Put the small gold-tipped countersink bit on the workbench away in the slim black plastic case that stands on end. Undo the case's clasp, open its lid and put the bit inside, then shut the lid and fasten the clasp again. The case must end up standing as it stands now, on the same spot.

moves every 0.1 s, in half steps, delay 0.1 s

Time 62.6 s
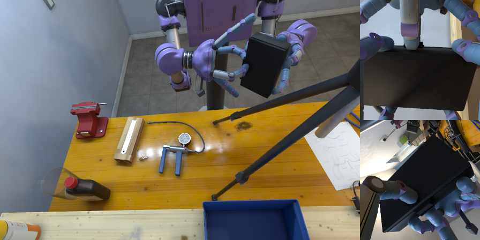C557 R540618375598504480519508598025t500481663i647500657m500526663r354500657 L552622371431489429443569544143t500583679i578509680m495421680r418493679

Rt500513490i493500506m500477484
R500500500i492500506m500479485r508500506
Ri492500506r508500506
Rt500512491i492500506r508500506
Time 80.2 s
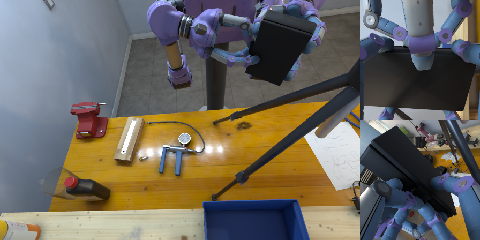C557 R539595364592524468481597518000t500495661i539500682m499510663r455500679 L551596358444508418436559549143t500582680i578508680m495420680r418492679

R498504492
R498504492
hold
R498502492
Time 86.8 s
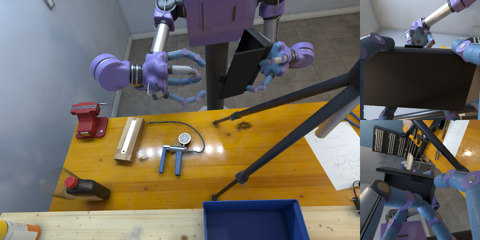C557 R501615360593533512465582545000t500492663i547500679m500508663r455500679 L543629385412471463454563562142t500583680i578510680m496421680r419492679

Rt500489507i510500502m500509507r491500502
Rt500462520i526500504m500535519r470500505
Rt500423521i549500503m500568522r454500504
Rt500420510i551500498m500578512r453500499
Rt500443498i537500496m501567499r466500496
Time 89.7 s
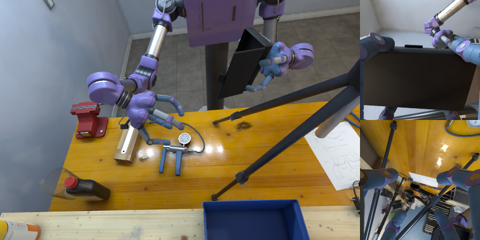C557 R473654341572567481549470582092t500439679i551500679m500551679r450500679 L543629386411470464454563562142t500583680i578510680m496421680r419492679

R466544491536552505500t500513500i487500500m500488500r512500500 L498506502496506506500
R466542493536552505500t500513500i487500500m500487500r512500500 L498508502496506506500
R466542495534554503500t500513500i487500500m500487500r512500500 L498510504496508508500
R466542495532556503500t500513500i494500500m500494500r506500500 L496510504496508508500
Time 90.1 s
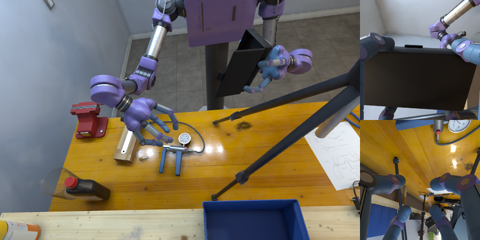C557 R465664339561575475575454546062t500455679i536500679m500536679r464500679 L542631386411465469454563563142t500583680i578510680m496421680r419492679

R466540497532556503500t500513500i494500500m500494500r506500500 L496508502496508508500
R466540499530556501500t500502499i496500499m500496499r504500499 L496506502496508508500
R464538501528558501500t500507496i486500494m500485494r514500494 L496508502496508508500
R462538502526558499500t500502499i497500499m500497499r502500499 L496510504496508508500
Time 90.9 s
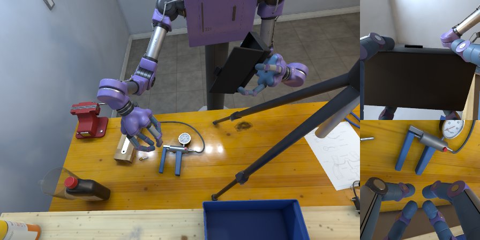C557 R449681338536588467575452454020t500477676i516500674m500517674r483500674 L541635388414453482453560565142t500583680i578510680m496421680r419492679

R464530507516562499500t500491506i516501508m500515508r485500508 L498506502496506506500
R462528510516562499500t500491505 L498506502498506504500
R462528512514564497500i507501503 L498502500
R463528514510564498500m500503500
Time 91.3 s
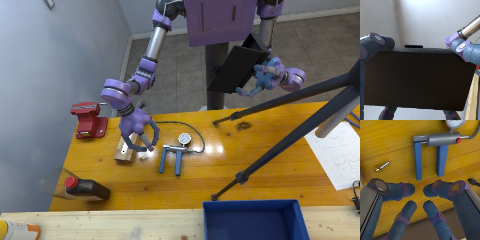C557 R440687340521592466545460420030t500474679i524500678m500524678r476500678 L541636389415449487454560566142t500583680i578510680m496421680r419492679

R461524516508564500500
R461522514506564500500
R463520516504564500500
R463518518502564498500
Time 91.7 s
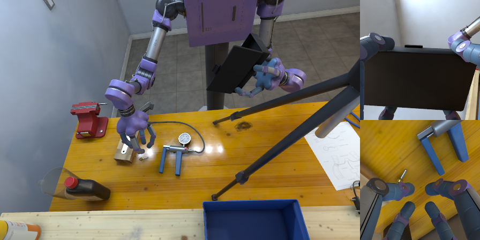C557 R431693343505594465502465406033t500473679i526500679m500526679r474500679 L541636389415449487455560566142t500583680i578510680m496421680r419492679

R471516515502554498500
R479510513500540500500
R490506508500522500500
R496502504500508500500
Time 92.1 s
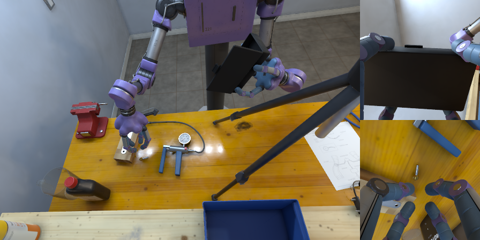C557 R424696346493594466466466413033t500473679i526500679m500526678r474500679 L541636389415449487455560566142t500583680i578510680m496421680r419492679

R500500500
hold
hold
R502516492508506504500
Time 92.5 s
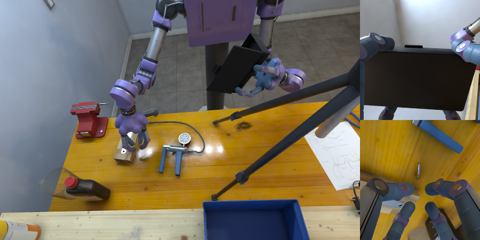C557 R424696347491594467462466414033t500473679i526500679m500526678r474500679 L541636389415449487454560566142t500583680i578510680m496421680r419492679

R503534482516512507500
R507544476522518509500
R505546478522524509500
R507546478520528509500
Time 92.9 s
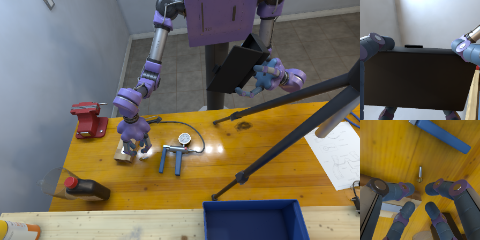C557 R424702344486596477457473414033t500473679i526500679m500526678r474500679 L541636389415449487454560566142t500583680i578510680m496421680r419492679

R507546480518530509500
R505542486512522508500
R502536494
R500532500500502502500
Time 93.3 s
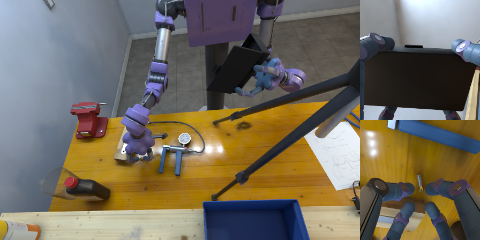C557 R425712340478597494442482421033t500473679i526500679m500526679r474500679 L541636389415449487454559566142t500583680i578510680m496421680r419492679

R500530502
R500526500
R500522500
R500514500
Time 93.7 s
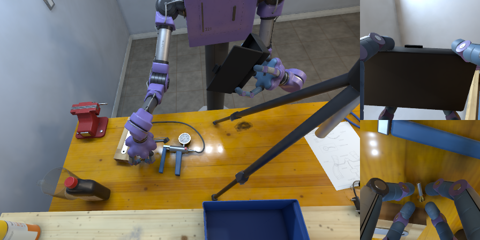C557 R425718340477597494441481421033t500473679i526500679m500526678r474500679 L541636389415449487454560566142t500583680i578510680m496421680r419492679

Rt500499501
hold
Rt500498502
Rt500500502i497499500m500497500r504500500
R500508500500498498500t500502501i495499500m500496500r505500500
R500506500502496494500t500503501m500496500r505500500
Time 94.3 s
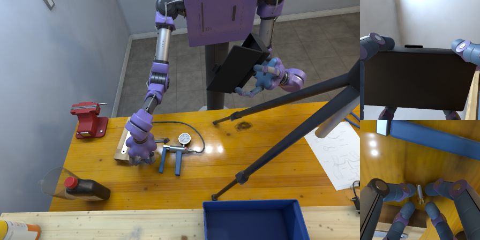C557 R425719340477597494441481421030t500476678i525500679m500526679r474500679 L541636389415449487454560566142t500583680i578510680m496421680r419492679

R500506500502496492500t500503501i495500500m500495500r506500500
R502504502502496492500t500503501i495500500m500495500r506500500
R502502502502498494500t500503501i495500500m500495500r506500500
Rt500504501i495500500m500501500r501500500
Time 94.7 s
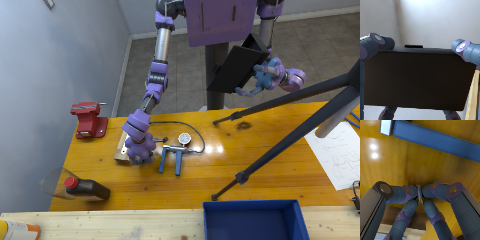C557 R426719341482598495443486419020t500482678i519500679m500521679r481500680 L541636389415449487454560566142t500583680i578510680m496421680r419492679

Rt500505500i495500500
Rt500501500i494500500r500501499
Rt500502499i498500499m499497499r504501498
Rt500504497i495499496m499492496r509500496
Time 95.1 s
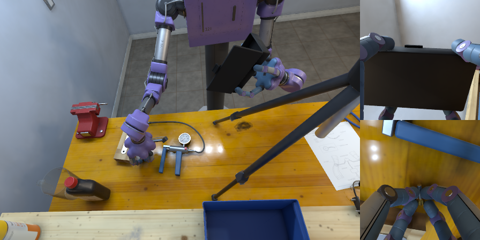C557 R426719341483598495443487419018t500485679i514500680m501523679r481500680 L541636389415449487454560566142t500583680i578510680m496421680r419492679

Rt500506497i493499495m500490495r511500495
Rm500491496
R500494500498500502500
R500486502496500504500
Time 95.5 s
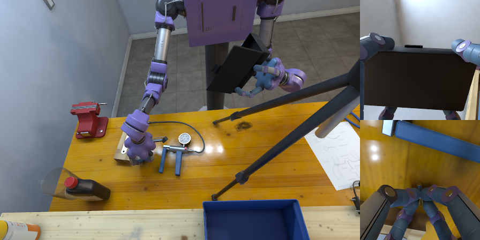C557 R426719341483598495443487419012t500488678i512501678m501519678r484499679 L541636389415449487454560566142t500583680i578510680m496421680r419492679

R502474504490500506500t500501499i496499498m498496498r506502497
R506464504484500509500i497500499m498497499r504502498
R508460504479502513500
R508460506479502515500t500501500
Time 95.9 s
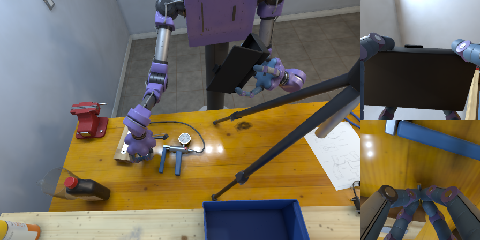C557 R426714341479597489444478420010t500488677i512500678m502518678r485498678 L541636389415449487455560566142t500583680i578510680m496421680r419492679

R506472506484502511500
Rt500501500i498499499m498498499
R500500500i498499498m498497498
hold
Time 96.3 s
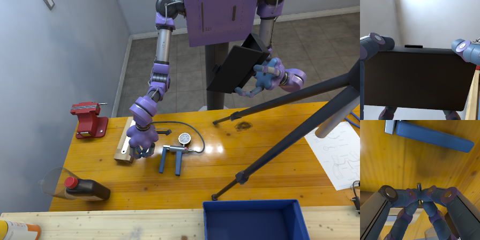C557 R427708341472593478445465424010t500488677i511501678m502518678r485498678 L541636389415449487455560566142t500583680i578510680m496421680r419492679

R500498500500498500500
R500486494496490496500
R501468486492480490500i497499499
R503442480485466483500r505502498
